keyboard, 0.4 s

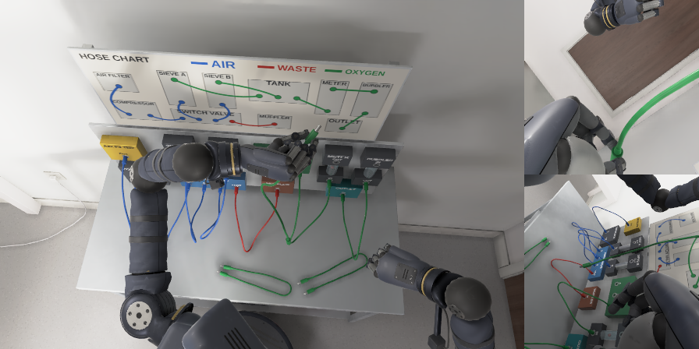R 279 898 183, 12 91 40, -96 0 29, 26, tips 15 18 125, 15 75 125, 7 43 74, -10 40 66, -21 39 59. L 86 642 368, 74 0 68, -68 0 74, 2, tips 15 -34 123, 16 -56 125, 6 -45 63, -10 -43 56, -22 -42 51. Base. Camera 1442, 0 91 42, 100 1 0

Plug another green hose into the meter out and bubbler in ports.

R> x1 L> x1
